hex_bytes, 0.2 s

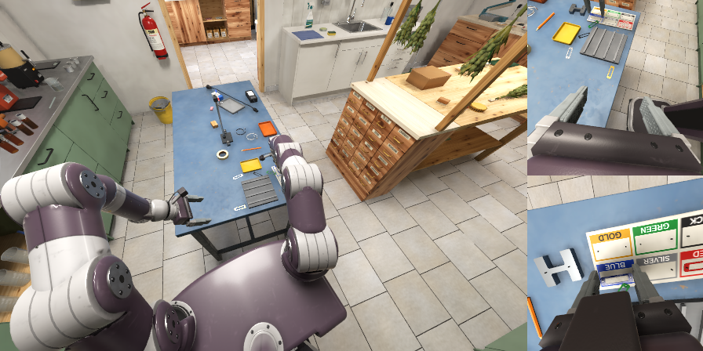R 97 810 665, 16 98 11, 36 5 -93, 59. L -247 662 318, 58 73 36, 45 8 -89, 94. Camera 845, 0 80 60, 100 0 0

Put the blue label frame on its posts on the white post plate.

8037FB8077F580081F68F800800800800800800000
